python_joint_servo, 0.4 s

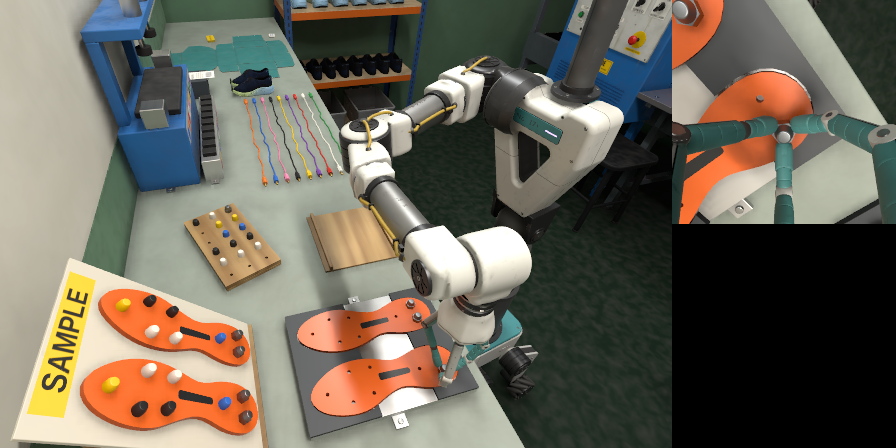R joints 91 -9 -83 73 -97 96 159, 445 248 876, -1 1 -100, -21 98 1, 13, tips 0 -13 198, 11 6 199, -11 7 199. Torso joints 278. Base. Camera 777 452 1529, -34 -66 -67, -90 44 2
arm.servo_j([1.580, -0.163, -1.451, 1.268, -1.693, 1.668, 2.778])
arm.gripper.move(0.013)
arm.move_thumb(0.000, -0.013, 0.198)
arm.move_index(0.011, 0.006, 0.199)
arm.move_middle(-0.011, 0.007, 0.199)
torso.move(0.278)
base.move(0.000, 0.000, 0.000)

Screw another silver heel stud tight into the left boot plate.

arm.servo_j([1.579, -0.164, -1.451, 1.266, -1.692, 1.668, 2.780])
arm.gripper.move(0.021)
arm.move_thumb(0.000, -0.016, 0.199)
arm.move_index(0.015, 0.009, 0.200)
arm.move_middle(-0.015, 0.009, 0.199)
